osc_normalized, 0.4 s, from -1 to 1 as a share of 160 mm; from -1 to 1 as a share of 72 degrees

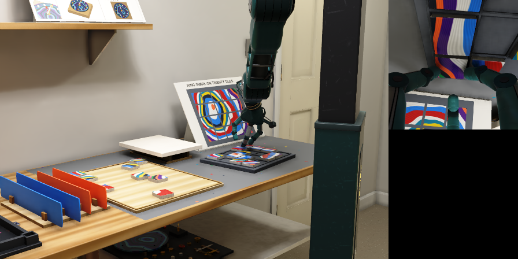R 295 -542 43, 33 -13 -94, 68 72 14, 47, tips 0 -32 153, 23 14 151, -32 19 152. Base. Camera -233 1374 479, 35 -92 -19, -93 -36 0

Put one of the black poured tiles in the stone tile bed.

[0.157, 0.116, 0.185, -0.004, 0.067, 0.158, 0.21, 0.000, -0.027, 0.001, 0.036, 0.019, 0.006, -0.007, 0.003, 0.000, 0.000, 0.000, 0.000]
